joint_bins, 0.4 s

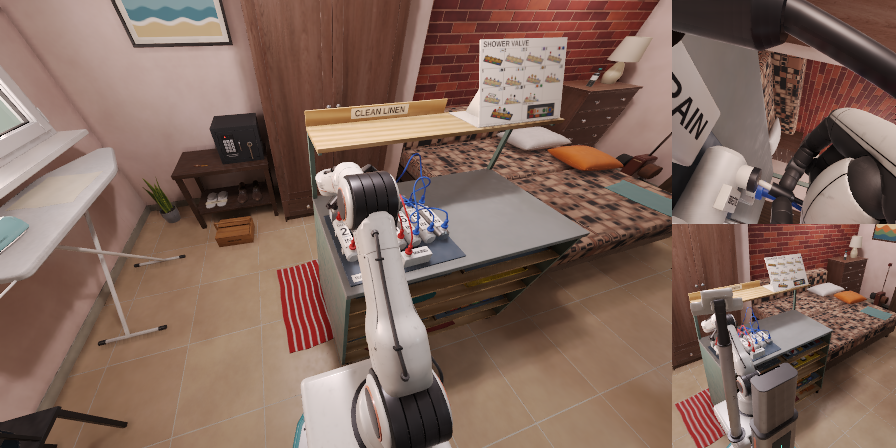R joints 2 43 79 -103 72 25, 750 -274 968, -30 -84 -45, 94 -35 2, 0, tips 25 51 154, 26 80 156, 9 64 88, -14 61 79, -32 59 72. Torso joints 470. Base. Head -15 43. Camera 22 135 1542, 71 -19 -68, -26 -97 0

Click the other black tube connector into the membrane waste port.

127 130 128 127 129 130 0 129 131 126 128 126 126 128 128 128 128 128 128 128 128 128 128 128 128 128 128 128
